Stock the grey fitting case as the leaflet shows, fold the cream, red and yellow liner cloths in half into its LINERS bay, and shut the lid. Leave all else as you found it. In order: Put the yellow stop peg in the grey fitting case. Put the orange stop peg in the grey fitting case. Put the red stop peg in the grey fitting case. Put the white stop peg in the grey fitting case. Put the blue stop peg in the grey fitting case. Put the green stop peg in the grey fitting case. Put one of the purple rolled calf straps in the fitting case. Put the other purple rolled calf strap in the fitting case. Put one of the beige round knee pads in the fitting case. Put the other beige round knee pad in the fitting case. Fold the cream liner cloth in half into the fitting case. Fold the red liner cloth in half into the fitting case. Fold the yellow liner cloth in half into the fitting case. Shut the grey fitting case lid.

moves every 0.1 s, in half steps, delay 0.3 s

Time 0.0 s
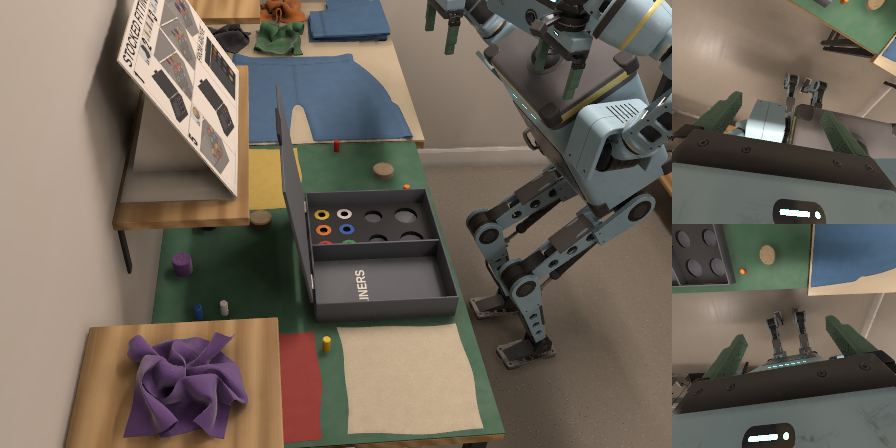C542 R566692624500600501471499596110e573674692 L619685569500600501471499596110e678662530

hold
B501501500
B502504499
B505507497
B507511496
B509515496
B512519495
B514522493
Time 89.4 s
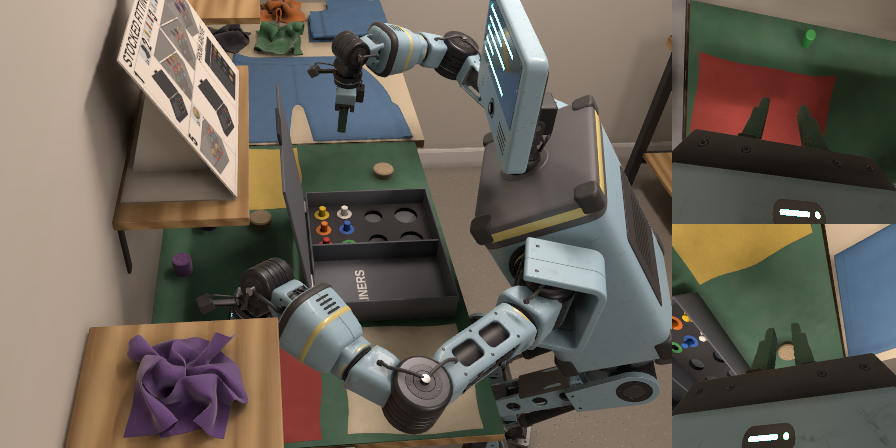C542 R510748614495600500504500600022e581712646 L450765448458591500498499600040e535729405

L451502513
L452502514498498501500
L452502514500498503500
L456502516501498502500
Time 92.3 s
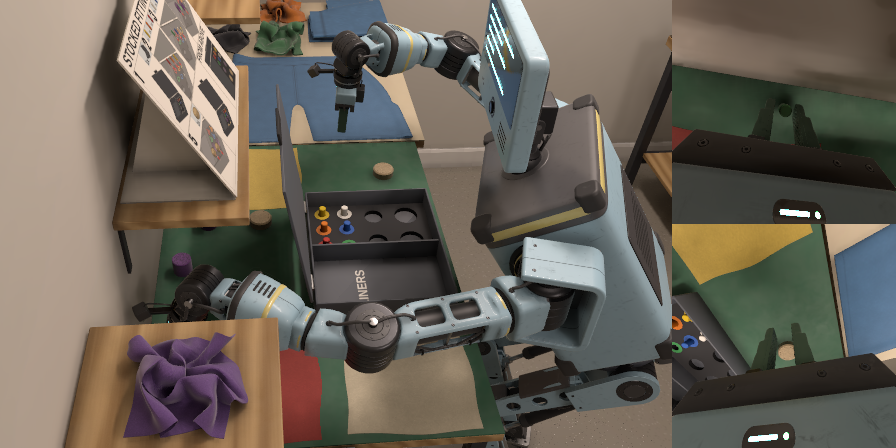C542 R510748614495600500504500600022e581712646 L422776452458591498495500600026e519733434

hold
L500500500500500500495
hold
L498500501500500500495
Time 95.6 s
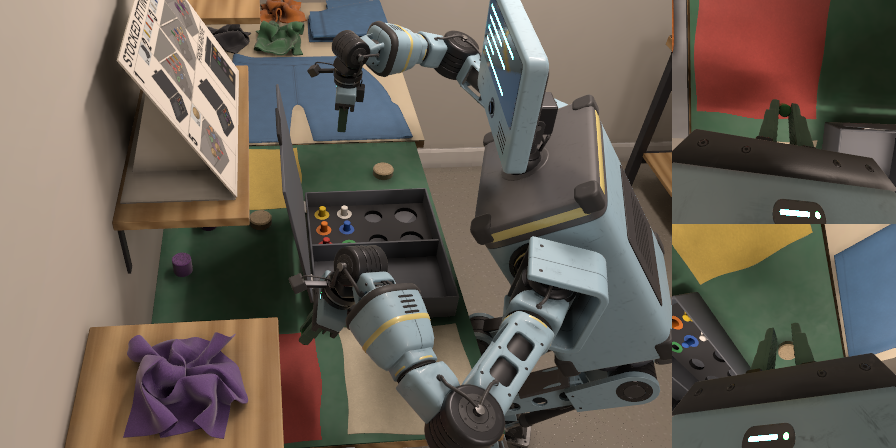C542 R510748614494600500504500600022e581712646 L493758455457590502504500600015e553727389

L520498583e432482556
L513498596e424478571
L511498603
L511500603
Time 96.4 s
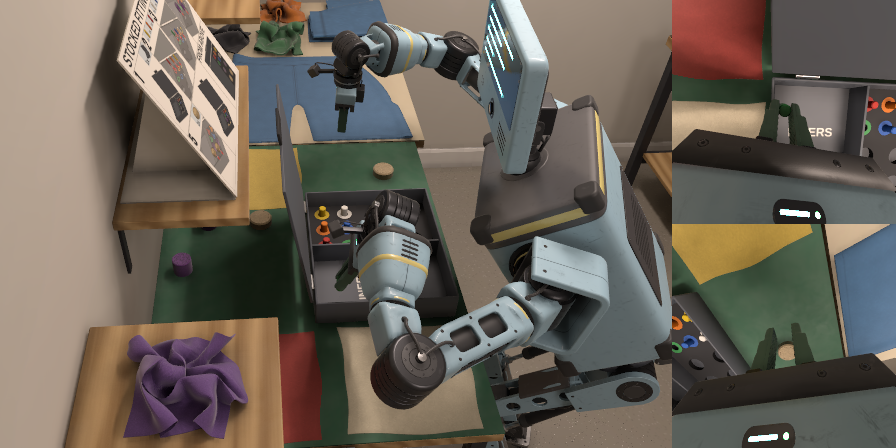C542 R510748614495600500504500600022e581712646 L508755489458591503507500600015e530722412

L510504580501496502500e480466582
L508502575500496500500e484472578
L508502566500496500500
L509502563500496500500
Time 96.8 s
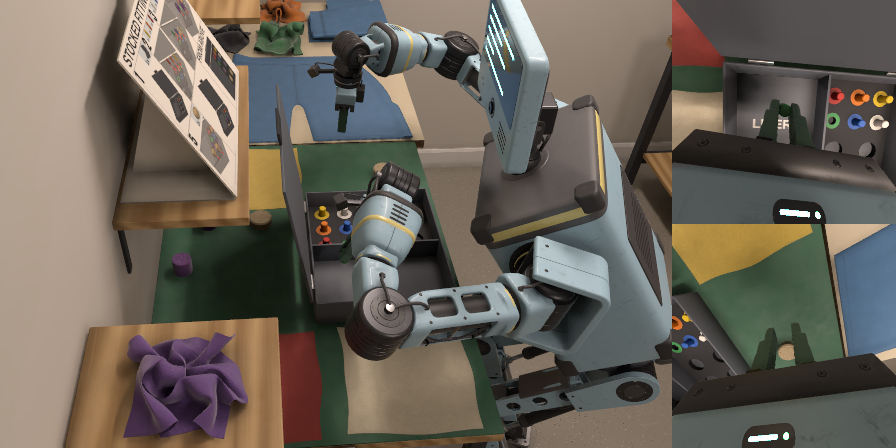C542 R510748614495600500504500600022e581712646 L510756508458591502504500600015e521717432

L508506556500496500500
L507508552503496500500
L506516547503496500500
L505526543500494500500
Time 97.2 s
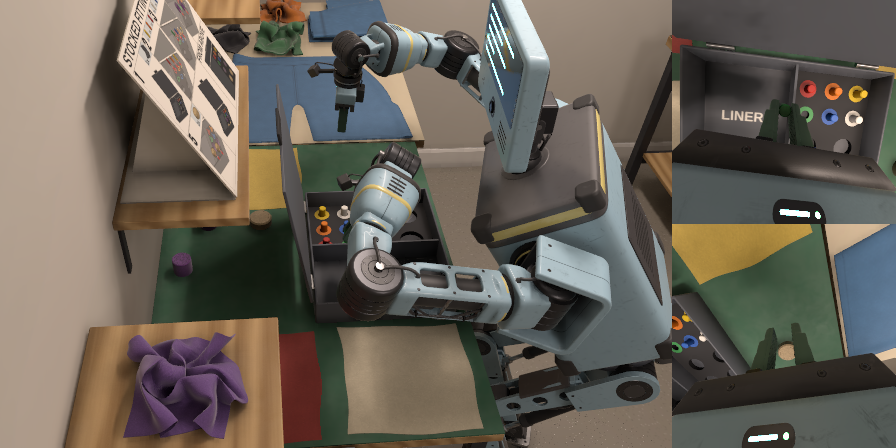C542 R510748614495600500504500600022e581712646 L512756523458591500501501600015e518713449

L503536531
L503542516500498500500e497516515
L501546504e498516507
L501544502
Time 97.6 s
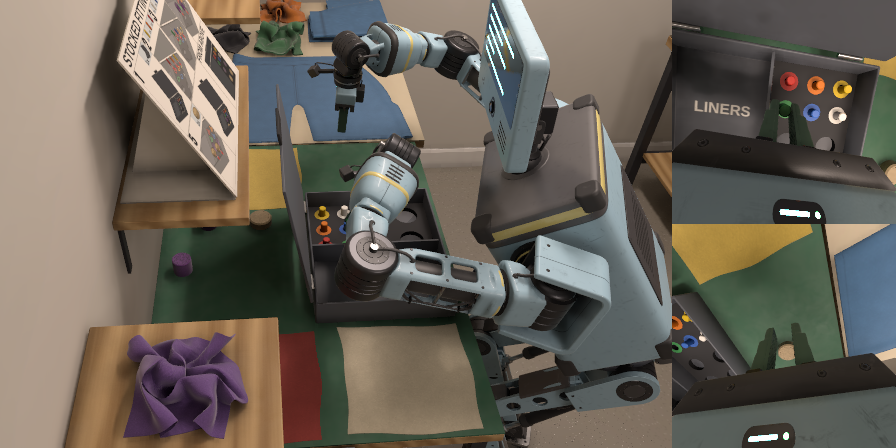C542 R510748614495600500504500600022e581712646 L513760534458591498496500600015e517715460

L501528502
hold
L499500498
hold
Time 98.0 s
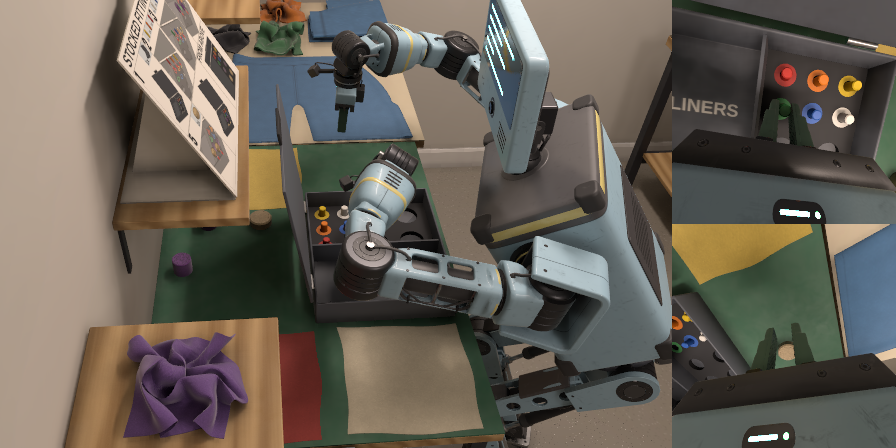C542 R510748614495600500504500600022e581712646 L513769536458591498495500600015e516719463

hold
hold
L500502500
L499504498
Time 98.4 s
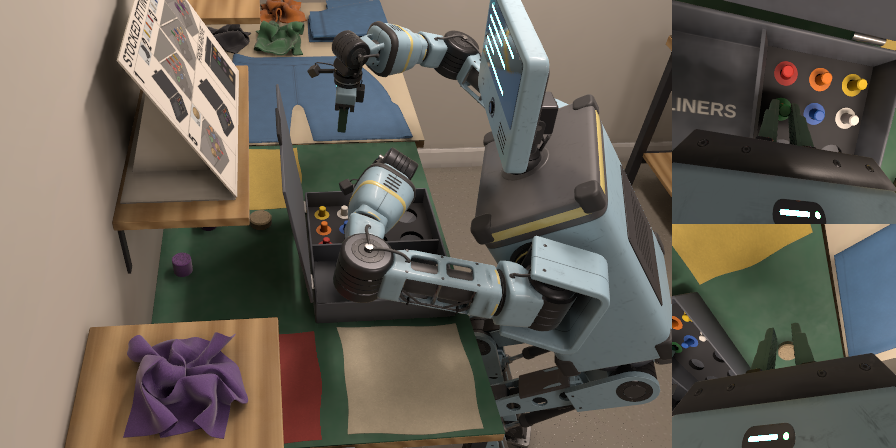C542 R510748614495600500504500600022e581712646 L513771536458591498496500600015e516720463

L499506496
L500508497
L500508500
L500508500
L500508500
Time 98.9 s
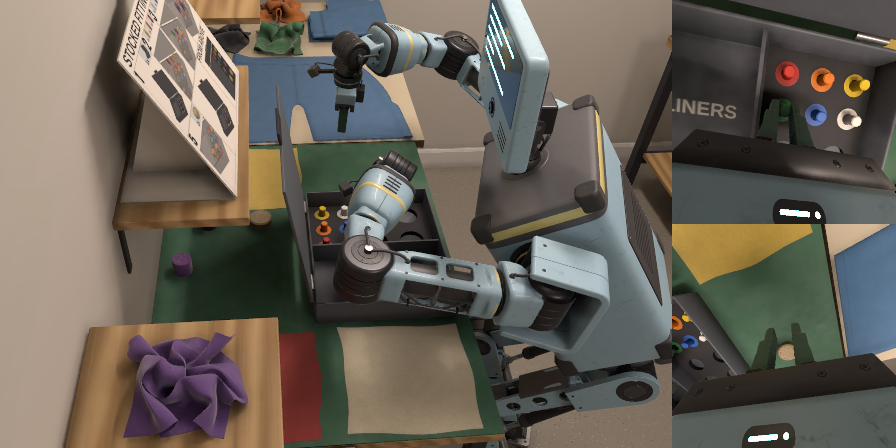C542 R510748614495600500504500600022e581712646 L513772535458591498495500600015e516720462

L500510500
hold
hold
L500508500
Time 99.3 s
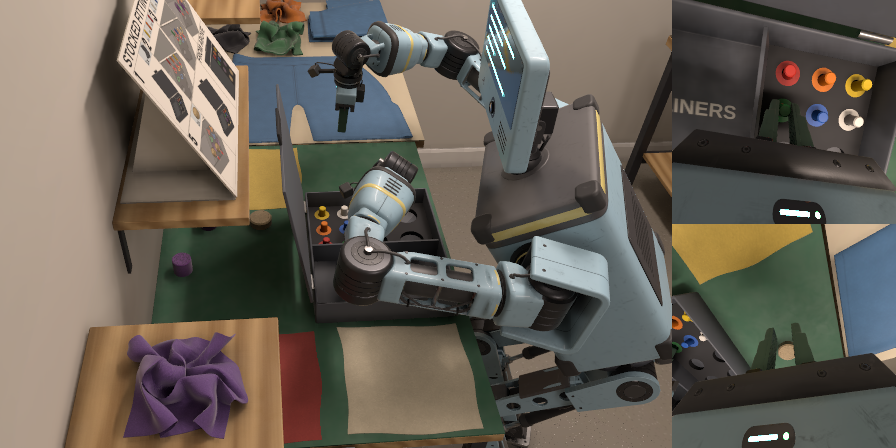C542 R510748614494600500504500600022e581712646 L513772535457590498495500600015e516721462

L500504500
L500502500
hold
L503502500
L506502501
L506504501
L503504500
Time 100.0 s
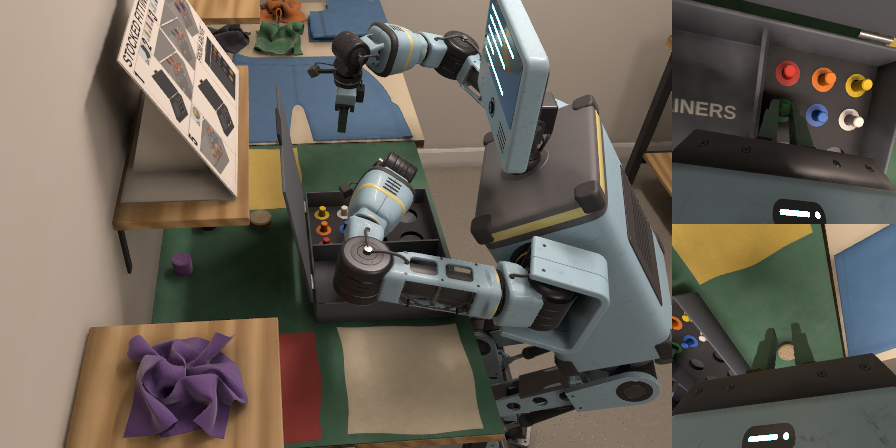C542 R510748614495600500504500600022e581712646 L513772535458591498495500600015e516721462

hold
hold
hold
L500502500
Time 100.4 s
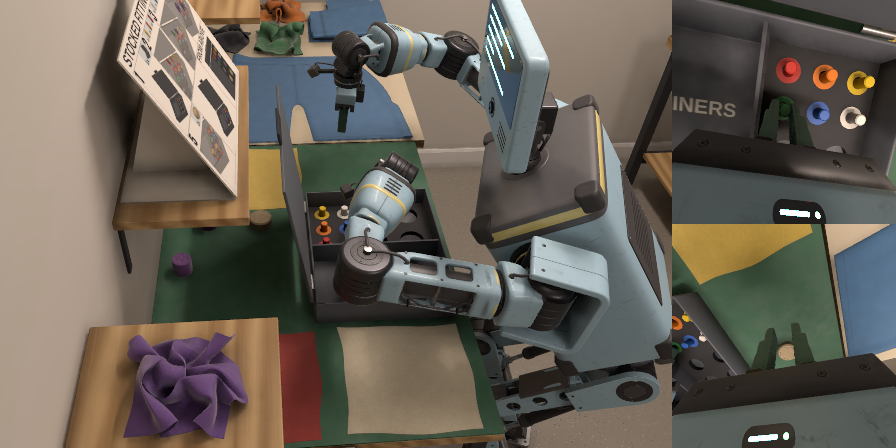C542 R510748614495600500504500600022e581712646 L514773536458591498495500600015e516721463

L500506500
L500508500
L500508500
hold
L500502500
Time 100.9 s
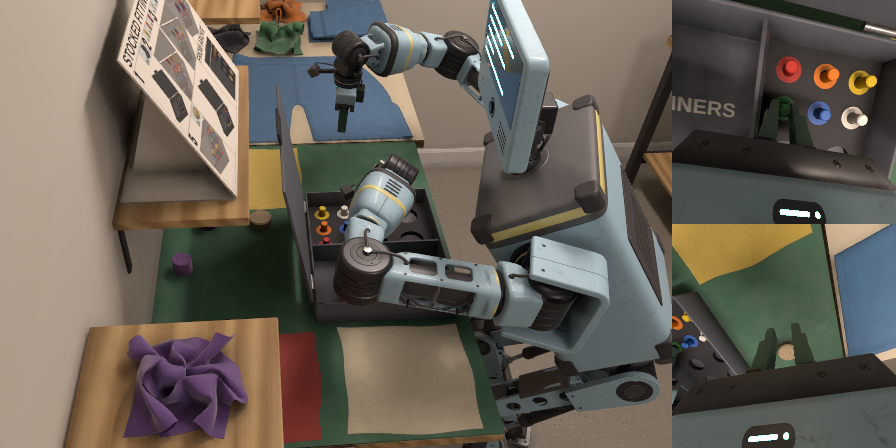C542 R510748614495600500504500600022e581712646 L514774536458591498495500600015e516722463

hold
hold
L500500500500500500510
L500500500500500500506
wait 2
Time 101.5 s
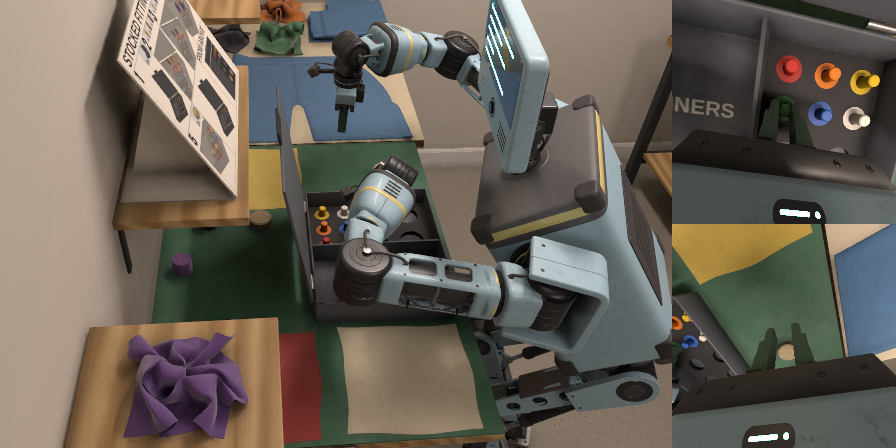C542 R510748614495600500504500600022e581712646 L514775536458591498496500600015e516722463

hold
hold
hold
hold
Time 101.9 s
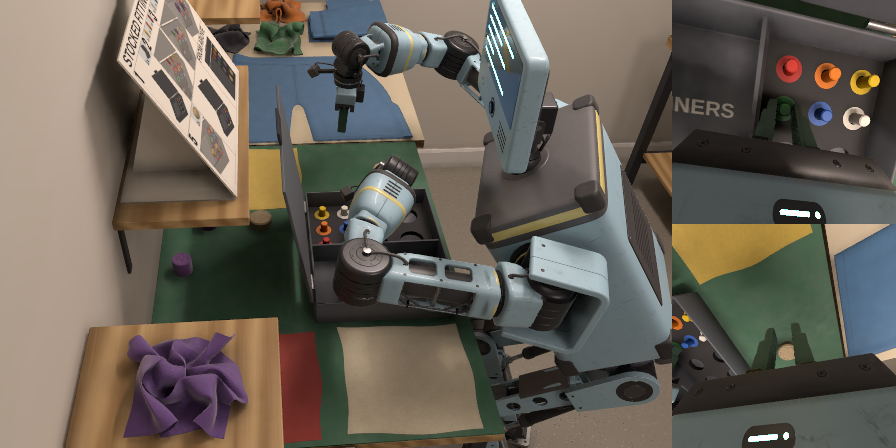C542 R510748614495600500504500600022e581712646 L514775536458591498496500600021e516722463

L500480500
L500460500
L499450498
L499450496e504468492
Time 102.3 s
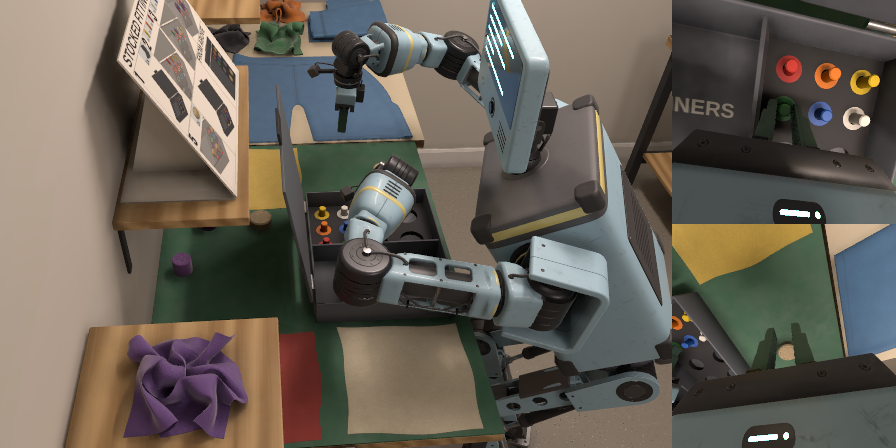C542 R510748614495600500504500600022e581712646 L514774536458591498496500600021e516722463

L496450485500504500500e503470482
L493454472500506500500e505474465
L492470460500506500500
L493492451498508501500
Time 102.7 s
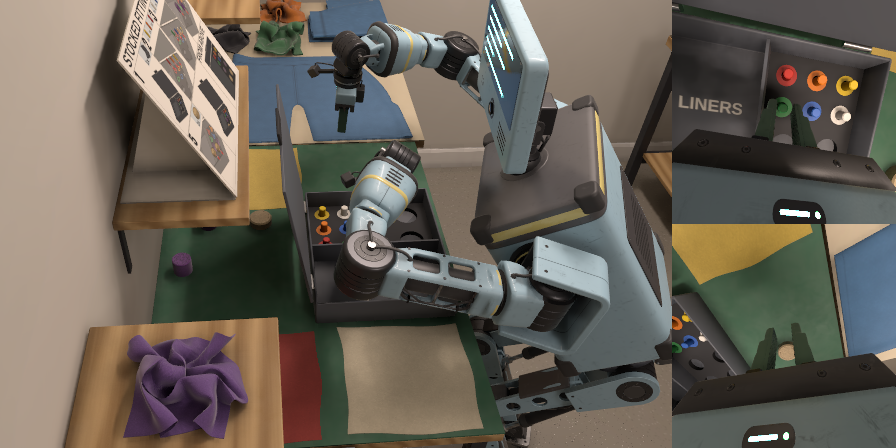C542 R510749614495600500504500600022e581712646 L514764535458591498496500600021e517717462

L491498442498508501500
L492498431500508500500
L493498420501510502500
L492500413500510503500
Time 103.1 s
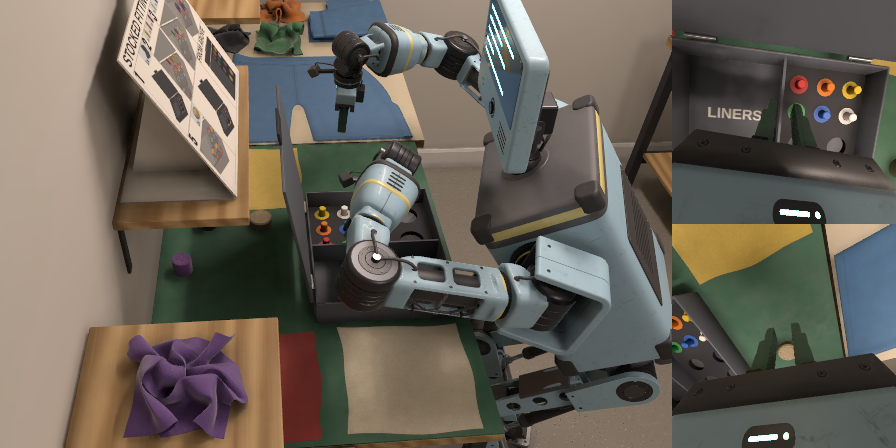C542 R510748614495600500504500600022e581712646 L512758525457590501502500600021e517714452

L491500406498510501500e534512391
L490500404500512500500e547510388
L489500402500512500500
L488498401500512503500
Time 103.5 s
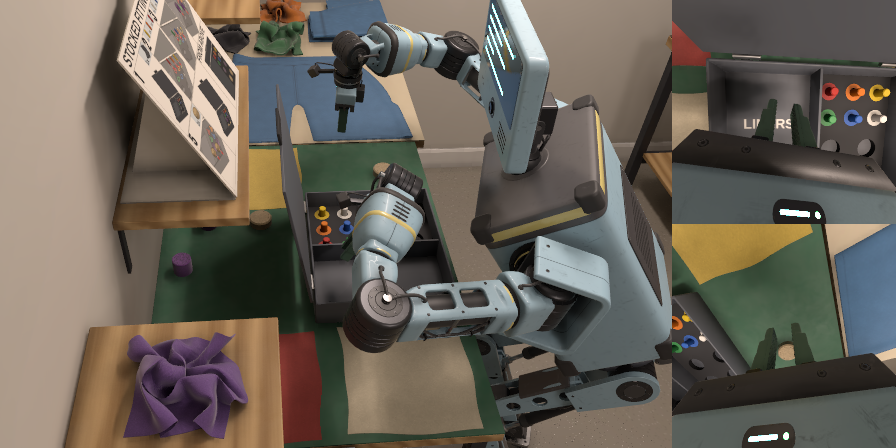C542 R510748614495600500504500600022e581712646 L510758507456590504510500600021e521717433

L488500398500514503500
L487502397498514501500
L485500403498514501500
L481500412500514503500
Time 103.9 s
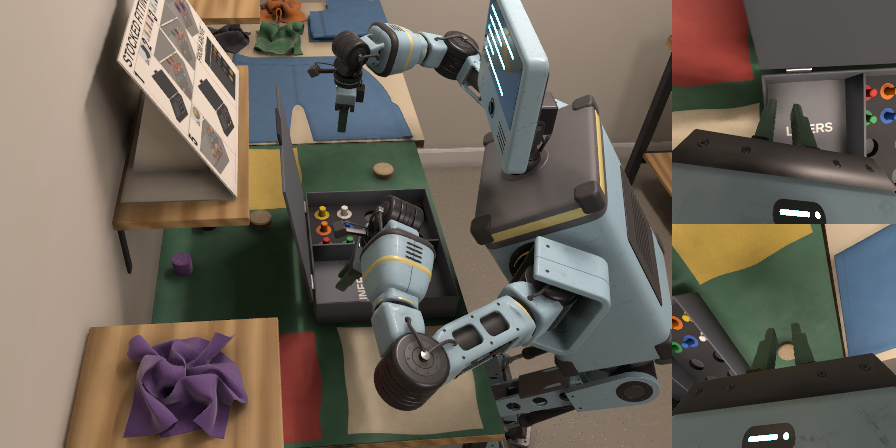C542 R510748614495600500504500600022e581712646 L508758486456589509519499598021e533720408

L477500428500514503500
L471502443500512503500
L463504455500510503500
L455506462500510503500
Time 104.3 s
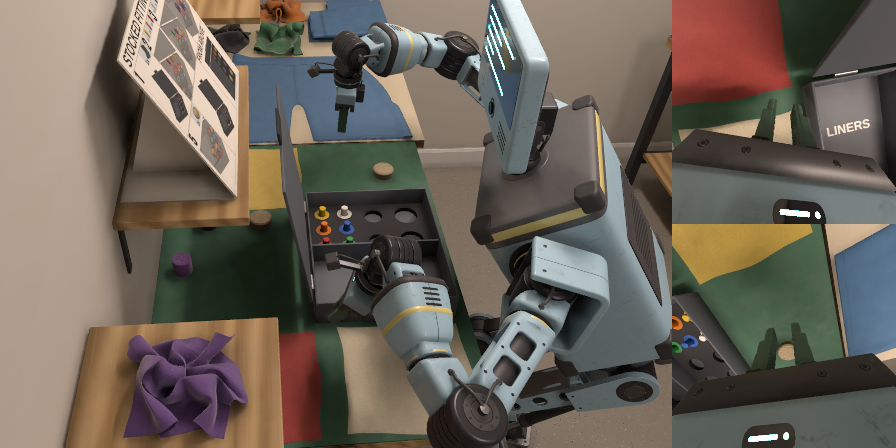C542 R510748614495600500504500600022e581712646 L505758465456589514530499595021e553726389

L449510467498510501500
L444514471498510501500
L443514475501510502500
L442514478501508502500
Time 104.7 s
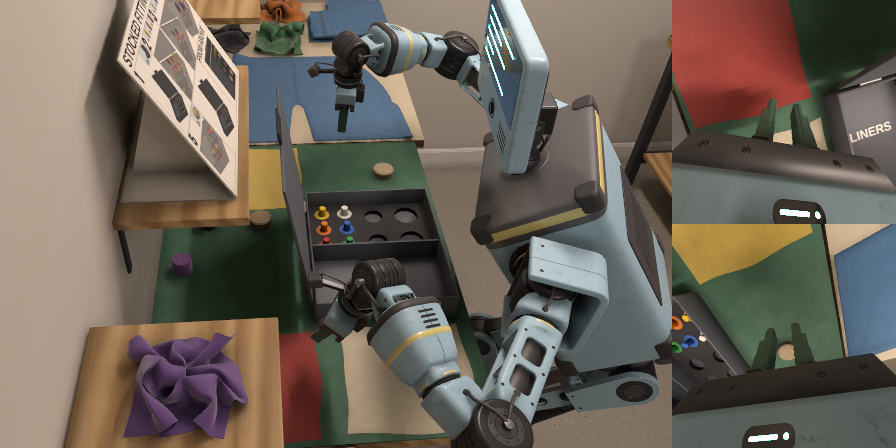C542 R510748614495600500504500600022e581712646 L496759456456588519538500592021e562728383

L443514482500506503500
L443514485500506503500e478498511
L444514489501508502500e476494512
L447512492501506502500
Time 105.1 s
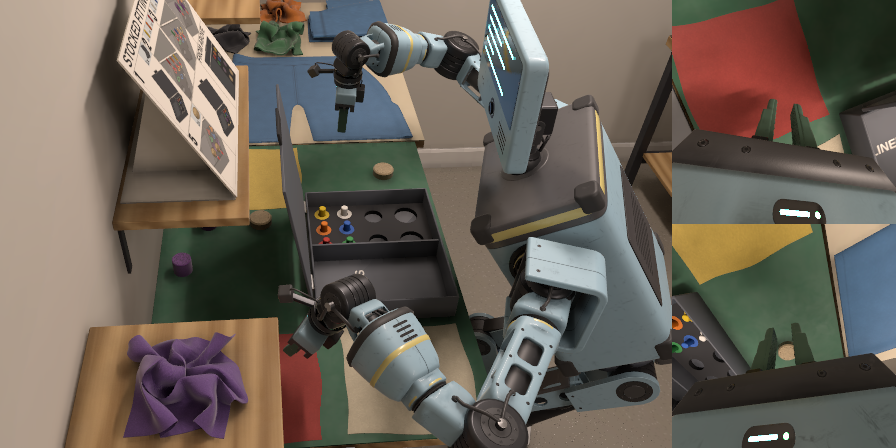C542 R510748614495600500504500600022e581712646 L483762450456587522544500590021e561729384

L469508497
hold
hold
hold
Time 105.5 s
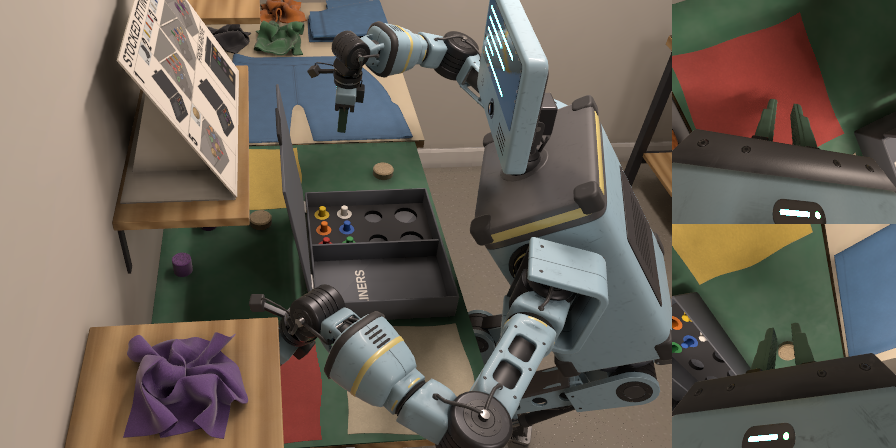C542 R510748614495600500504500600022e581712646 L472765448457587525549500587021e556729387

hold
L502500499 B500501499
R497500500500498500500 L506500498 B501503497
L509500498500498500500 B501505495
R494500499500498500500 L512500495 B501507493
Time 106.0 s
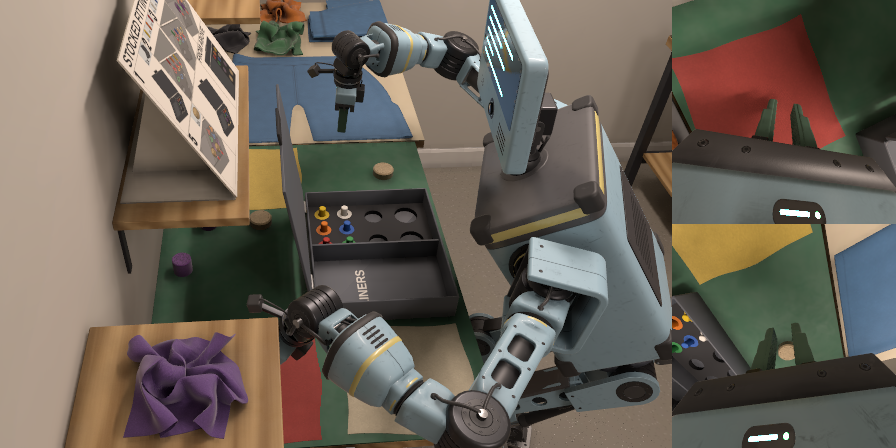C542 R510748614495600500504500600022e581712646 L472765448456587524548500587021e555729387

R494500499500496500500 L516500494500496500500 B501508491
R494500499500496500500 L518500493 B502510489
R493500501500496500500 L520500493500496500500 B503512488
R492500499500494500500 L522500492500494500500 B503513487
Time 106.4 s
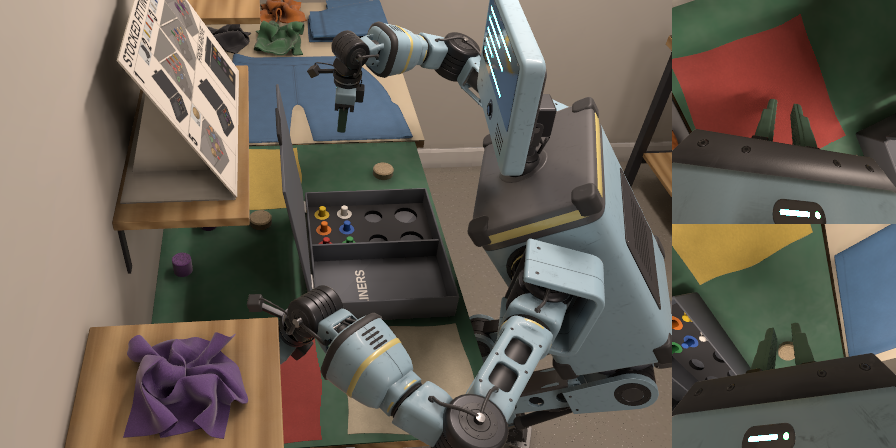C542 R509748614495600500504500600022e581712644 L472765448456587525549500587021e554729386

R492500499500494500500 L525500492500494500500 B503514485
R492500499500494500500 L526500494500494500500 B503515484
R490500501500494500500 L526502491500494500500 B503515484
R489500499500494500500 L526502491500494500500 B503515484
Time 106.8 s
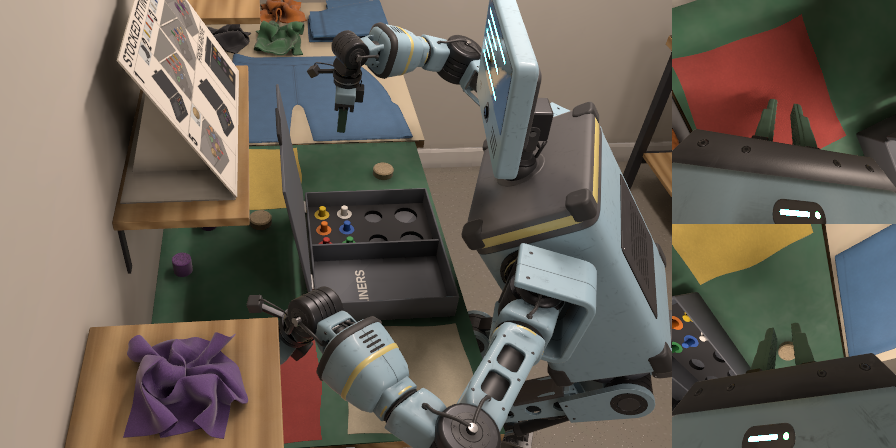C542 R509748613495600500504500600022e583712641 L471765448456586524549500587021e551730382

R490500501500494500500 L528500493500494500500 B503515484
R492500499500494500500 L528500493500494500500 B503515484
R493500501500494500500 L526500491500494500500 B502514485
R493500501500494500500 L525500492500494500500 B502514485
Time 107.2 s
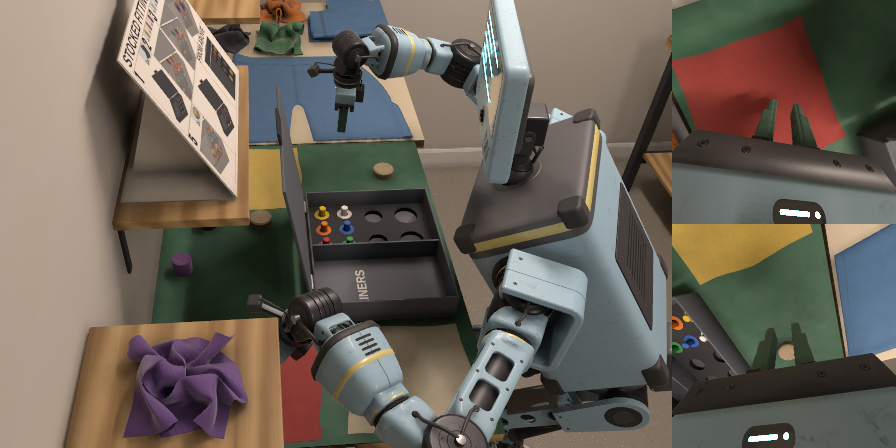C542 R509748614495600500504500600022e584712636 L471765448456586525549500587021e546730377

R493500501500494500500 L523498494500494500500 B503513486
R492500499500494500500 L519500495500496497500 B503512488
R493502501 L516502494500496497500 B502510490
R496502501500498500500 L515500496500496500500 B501508491
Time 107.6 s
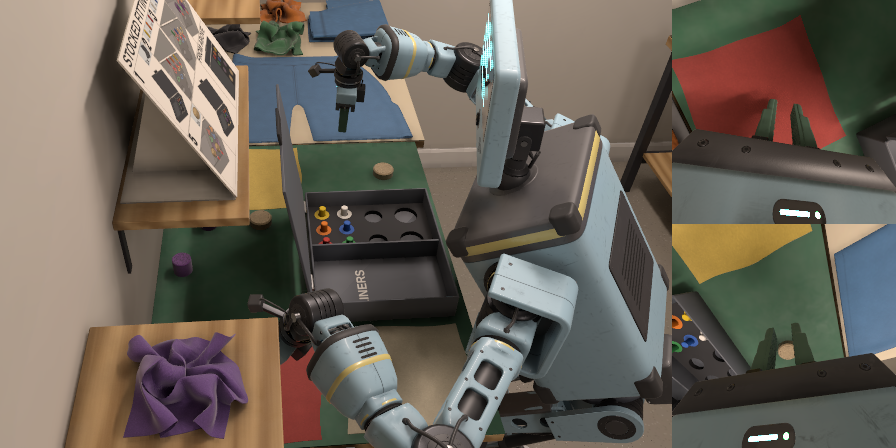C542 R510748614495600500504500600022e586712631 L472765448456586524549500587021e541730373

R497500500500498500500 L513498497 B501506493
R497500500500498500500 L509500498500498500500 B501505495
L504500499
hold
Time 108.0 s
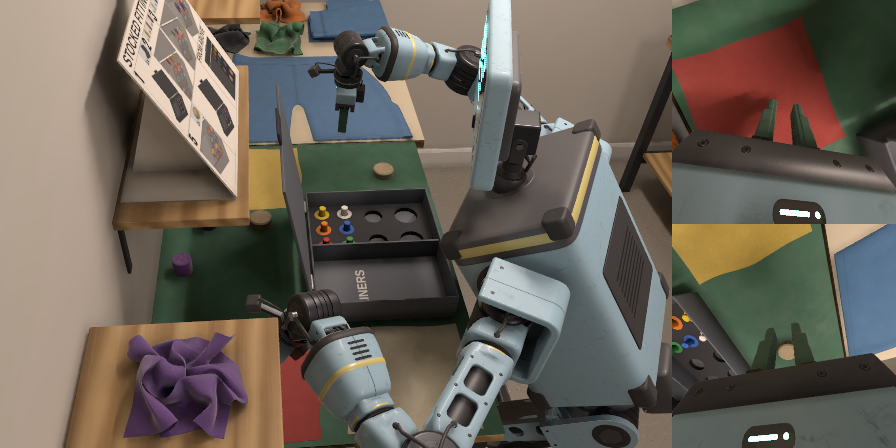C542 R510748614495600500504500600022e587712628 L471765448456587525549500587021e536730371

hold
hold
hold
L478502508500502500537
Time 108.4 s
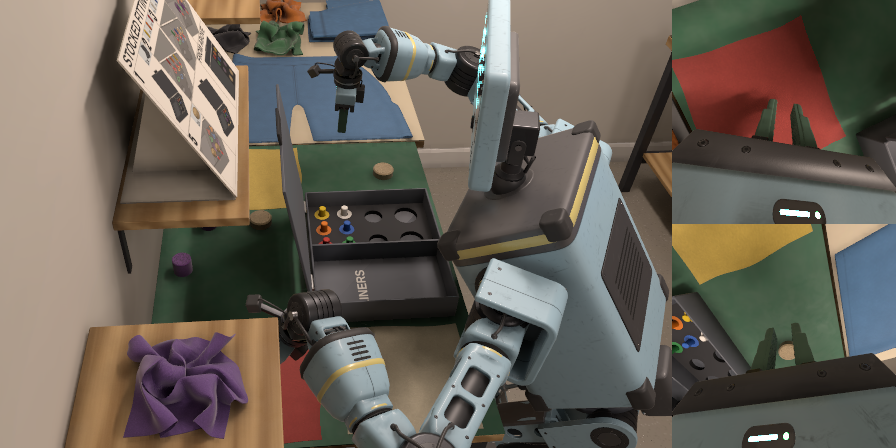C542 R510748613495600500504500600022e587712627 L471765448456587524549500587021e535731370

L457502517501504502500
L448504525501504502500
L447504526501504502500
L443502532501506502500
